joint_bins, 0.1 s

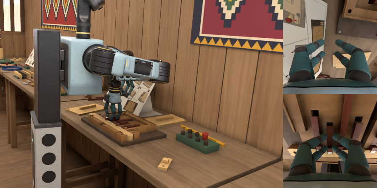R joints 81 -3 -104 109 -103 78 12, 239 96 856, -2 3 -100, 21 -98 -3, 9, tips 19 -12 129, 19 13 130, -19 13 130, -19 -12 130. L joints 90 78 -95 125 -93 86 -114, 382 299 934, -1 0 -100, -95 -32 0, 26, tips 19 21 131, 19 -21 131, -19 -21 131, -19 21 131. Torso joints 696. Base. Camera -260 -1290 1313, 42 88 -22, 91 -42 6

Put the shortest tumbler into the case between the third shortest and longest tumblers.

128 123 126 124 129 131 129 0 128 128 128 128 128 128 128 128 128 128 128 128 128 128 128 128 128 128 128 60 128 128 128 128 128 128 128 128 128 128 128 128 128 128 128 128
